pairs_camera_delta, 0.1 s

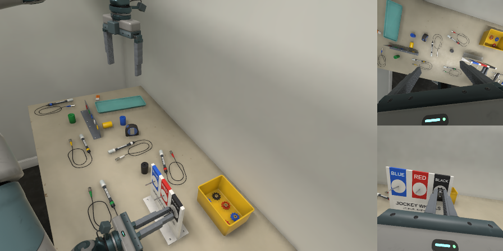R -69 297 731, 82 -26 51, 56 55 -62, 17. L -240 -220 812, -12 79 60, 83 41 -37, 128. Base. Camera 830, 12 -79 -60

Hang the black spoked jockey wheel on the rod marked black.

R: position x=+0 y=+0 z=+1 grip=+10 | L: position x=+0 y=+0 z=+0 | base forward=+0 left=+0 turn_left=+0.0
